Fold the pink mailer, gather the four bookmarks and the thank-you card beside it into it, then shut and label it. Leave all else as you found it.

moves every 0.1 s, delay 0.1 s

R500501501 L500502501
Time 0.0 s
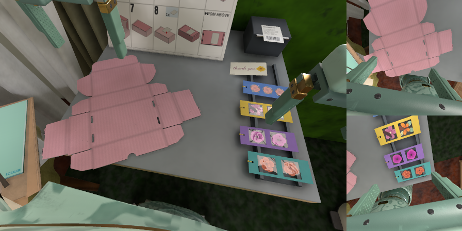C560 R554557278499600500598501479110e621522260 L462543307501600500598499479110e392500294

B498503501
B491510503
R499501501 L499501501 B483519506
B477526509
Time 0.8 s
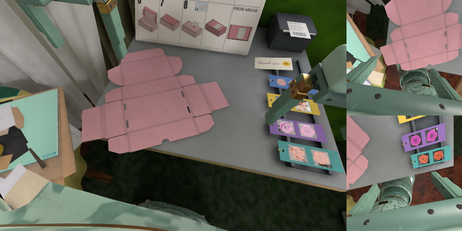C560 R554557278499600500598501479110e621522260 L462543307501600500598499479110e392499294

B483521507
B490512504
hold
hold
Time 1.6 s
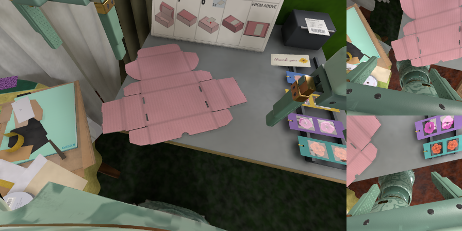C560 R553557276499600500598501479110e621521258 L462542305501600500598499479110e391499292

hold
hold
hold
R500498499 L500498499
R500494499e500491496 L500494499e500493497
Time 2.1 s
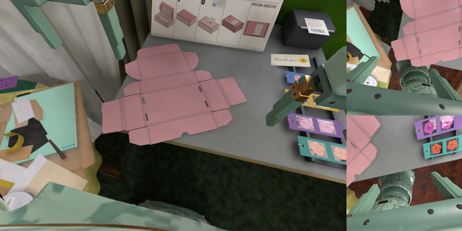C561 R553557276499600500598501479110e621521258 L462542305501600500598499479110e391499291

R500488499e499483492 L499488498e500486494
R499482498501500500500e499477490 L499482497501500500500e500480493
R499479498e498474489 L500479498e501477492
R500475499e498472490 L500475499e501475491
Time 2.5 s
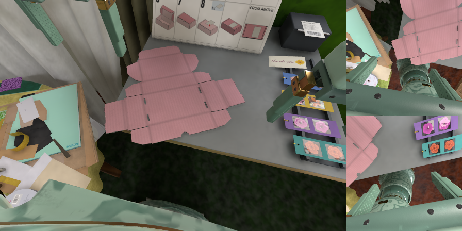C561 R554556279499600500598501479110e621517257 L462542308501600501598499479110e392496291

R501475499e497474491 L500475500e501476492
R500477499e497475491 L500476499e501477493
R500478499e497475491 L499478499e501477493
R500479499e497476492 L499479500e501478493
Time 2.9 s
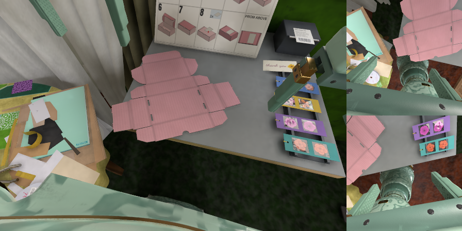C561 R555555283499600500598501479110e621515258 L463540312501600501598499480110e394495293

R500482500e498479493 L500482500e501480494
R500483500e498480494 L500484499e501482495
R500482499e498480494 L500482499e500482495
R500482499e498480494 L500482499e501481495
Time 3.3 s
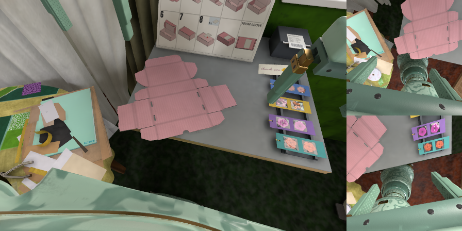C561 R556555287499600500598501479110e621514258 L464541316501600501598500480110e395494294

R500482500e498480494 L500482500e501481495
R500484500e498481495 L500484500e501482496
R500482500e498479494 L500482500e501481496
R500480500e497478494 L500480499e501479495
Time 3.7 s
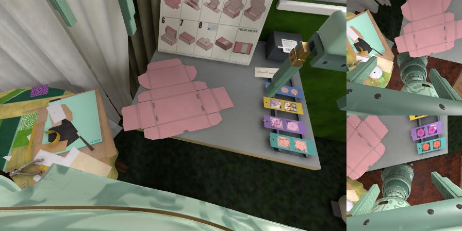C561 R556556291499600500598501479110e621513259 L465541320501600501598499480110e396494296

R500480499e497478494 L500480499e501479495
R500480499e497478494 L500480500e501479495
R500482500e498479495 L500482500e501480496
R500481500e497477495 L500481500e502479496
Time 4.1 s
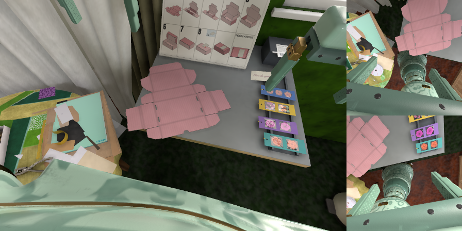C561 R557556295499600500598501479110e621512261 L466541324501600501598499480110e398494298

R501480500e497477495 L500481500e502479496
R501482500e497478495 L500482500500500500500e502479496
R500486500500500500500e498481496 L500486501e501482498
R500491500e498487498 L500492501499500500500e501488499
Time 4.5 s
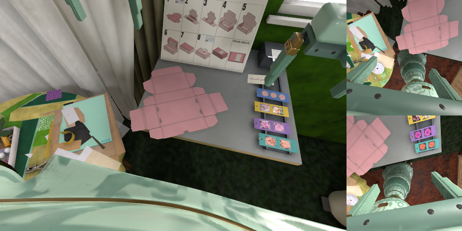C561 R558557298499600500598501479110e620512262 L467543327501600501598500479110e399494300

R500497500e499494499
hold
R500499500500500500500
hold
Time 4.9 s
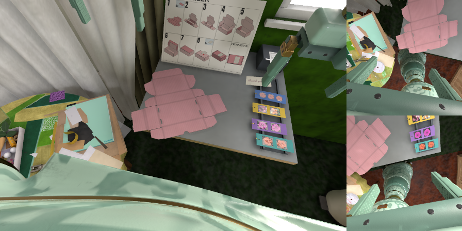C561 R558559299499600500598501479110e620513262 L467545328501600500598499480110e400495300

hold
hold
R499500500
R497501500500501502500
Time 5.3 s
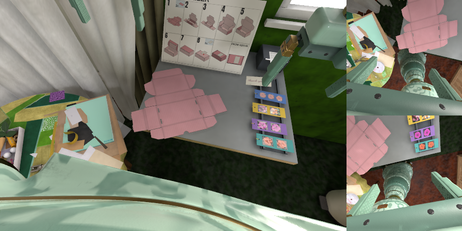C561 R558559299499600500598501479110e620513263 L467544328501600500598499480110e400495300

R494503501499501504500
R491506501499502505500e501504501
R487508501499502507500e500505502
R484509501498503509500e502507501
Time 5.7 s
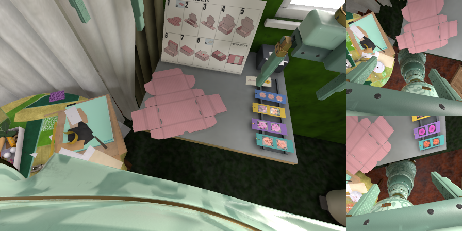C561 R554561300492600498597508476110e620515263 L467544328501600500598499480110e400495300

R481511501497505511500e501508502
R477512501497506513500e501511503
R473511501496508516500e501514503
R470510501494510518500e501515503
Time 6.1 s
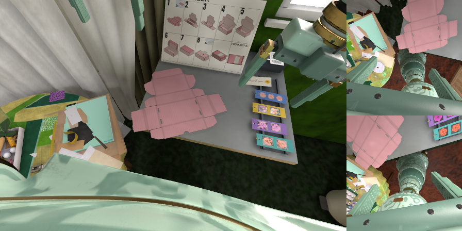C561 R544566300472596494591524466110e621520265 L467544328501600500598499480110e400495300

R468509501493512520500e501516502
R465507502491514521500e502519502
R463505503489517523500e500521503
R463502506487519525500e501521501
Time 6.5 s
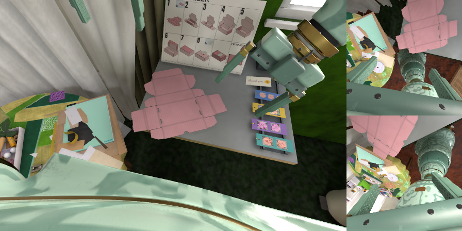C561 R529569301443582490571542444110e621528267 L467544328501600500598499480110e400495300

R464498509485522526500e502523499
R466495512482525527500e501525499
R470494517479527527500e501526498
R476494524476529527500e501526497
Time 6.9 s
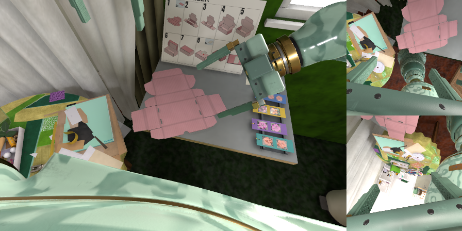C561 R514568307415552497528541413110e621537267 L467544328501600500598499480110e400495300

R483495529474531528500e501527495
R492499534472533528500e500528494
R501505540470535527500e500528493
R511512543468536527500e499528492
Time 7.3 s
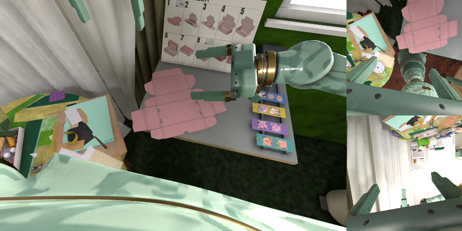C561 R510567322406521526473499404110e620548265 L467544328501600500598499480110e400495300

R520519545468538527500
R529527547469539525500
R536533548470540523500
R542538547472541520500
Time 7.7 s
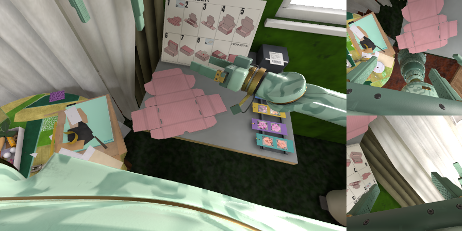C561 R521578343427512568439443445110e618559263 L467544328501600500598499480110e400495300

R546540545473541516500e488520504
R546540540475539512500e485518508
R542539531476535509500e483514511
R536537522476531507500e482512513
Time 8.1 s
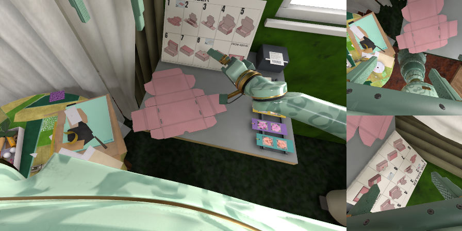C561 R540596360469534589440421509110e612567266 L467544328501600500598499480110e400495300

R528535513475527505500e481510514
R520535504474523504500e480510515
R514533497474519503500e480508514
R509530491474517504500e481507513
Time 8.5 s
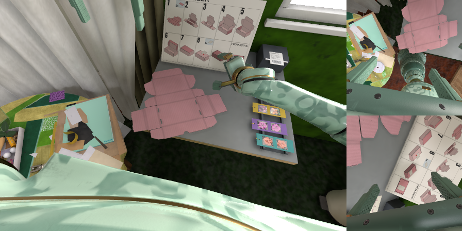C561 R549612363495565576455431556110e604571271 L467544328501600500598499480110e400495300

R505526486474515506500e482505511
R501522483475513507500e484504510
R500516484477513508500e485503509
R499511485479513510500e487502508
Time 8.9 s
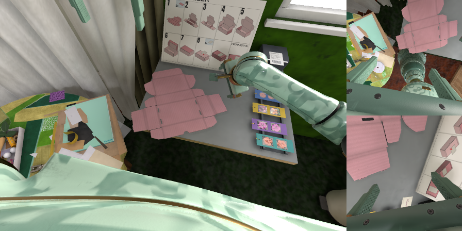C561 R550622357500588547476454586110e597573276 L467544328501600500598499480110e400495300

R498506486481513511500e489501507
R498502487482514511500e491500506
R498499489484514511500e492499506
R498497492486512511500e494499505
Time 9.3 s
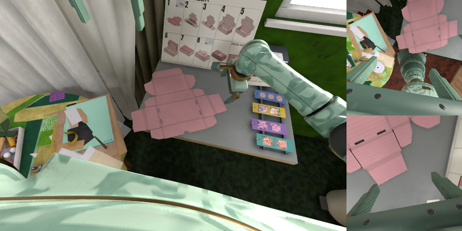C561 R549623351491597522501478598110e593573278 L467544328501600500598499480110e400495300

R498497494488511510500e495499504
R498496495490510509500e496499503
R498495495492508508500e497499502
R498497496494506506500
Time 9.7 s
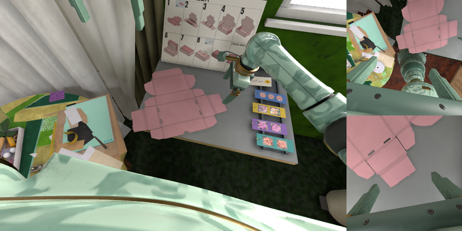C561 R549622349480598508517495598110e591573279 L467544328501600500598499480110e400495300

R499498497496504504500
R500498499498502502500
hold
hold
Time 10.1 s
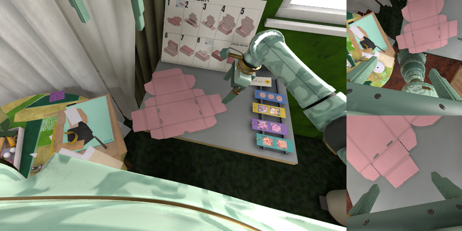C561 R548621348476597505521500598110e591572280 L467544328501600500598499480110e400495300

L500503499500501500500
L498520498500507500500
L496539496500514500500
L494553495500519500500
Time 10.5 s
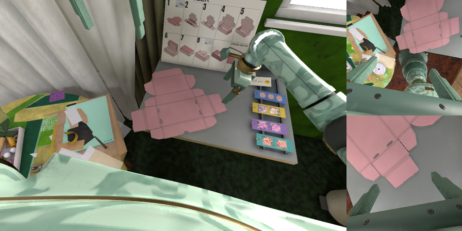C561 R548621349476597505521500598110e591573280 L466553328501600500595499469110e398501303

L494560494500522500500
L494564493500523500500
L494564493500523499500
L494564494500523499500
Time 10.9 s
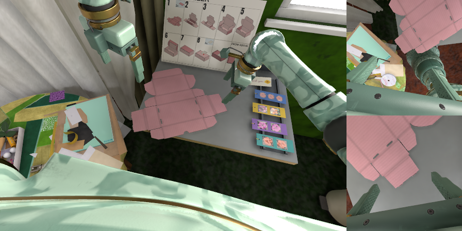C561 R548621348476597505521500598110e591573280 L464581325500600500579499439110e394518307

L494564494501523500500
L494563494501523500500
L494563494500523500500
L494561494500522500500
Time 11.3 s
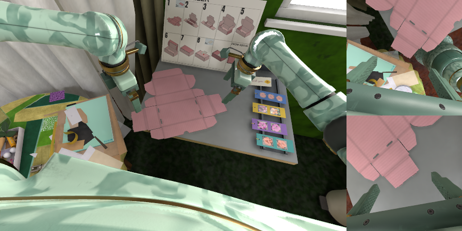C561 R548621349476597505521500598110e591573280 L461609323500600499553500415110e393536308

L494556494501520499500
L495547496501517499500
L496536497500513500500
L498520498500508500500
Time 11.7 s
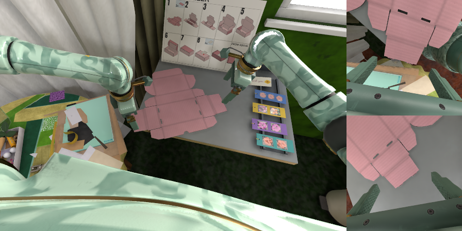C561 R548621349476597505521500598110e591572280 L459630321500600499529499404110e394548307

R500500499 L499506499
hold
hold
hold
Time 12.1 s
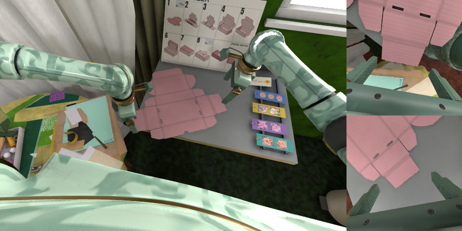C561 R548621348476597505521500598110e591573280 L459632321500600500526500404110e394548307

hold
R504505499501500507460 L506508503
R509510497503500514460 L512517506
R515514497504500519460 L515518506
R516514497505500521460 L512515505500499500500
